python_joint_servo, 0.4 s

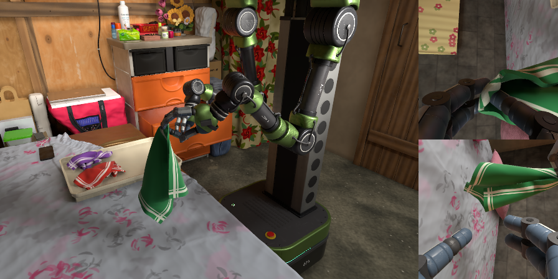R joints 6 -21 135 23 -91 -43, 449 -116 741, 71 64 -31, 24 20 95, 36, tips 0 -27 145, 12 26 147, -12 26 147. L joints -4 7 129 16 -98 -18, 609 93 880, 85 -49 -18, -15 9 -98, 0, tips 0 8 143, 12 -5 146, -12 -4 146. Torso joints 399. Base. Camera 947 809 1192, -51 -75 -41, -82 57 0
right.servo_j([0.100, -0.373, 2.351, 0.406, -1.583, -0.744])
right.gripper.move(0.036)
right.move_thumb(0.000, -0.027, 0.145)
right.move_index(0.012, 0.026, 0.147)
right.move_middle(-0.012, 0.026, 0.147)
left.servo_j([-0.068, 0.118, 2.244, 0.287, -1.712, -0.323])
left.gripper.move(0.000)
left.move_thumb(0.000, 0.008, 0.143)
left.move_index(0.012, -0.005, 0.146)
left.move_middle(-0.012, -0.004, 0.146)
torso.move(0.399)
base.move(0.000, 0.000, 0.000)

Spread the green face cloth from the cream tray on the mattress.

right.servo_j([0.023, -0.413, 2.289, 0.406, -1.356, -0.699])
right.gripper.move(0.056)
right.move_thumb(0.000, -0.037, 0.145)
right.move_index(0.012, 0.036, 0.147)
right.move_middle(-0.012, 0.036, 0.147)
left.move_thumb(0.000, -0.016, 0.129)
left.move_index(0.012, 0.017, 0.134)
left.move_middle(-0.012, 0.017, 0.134)
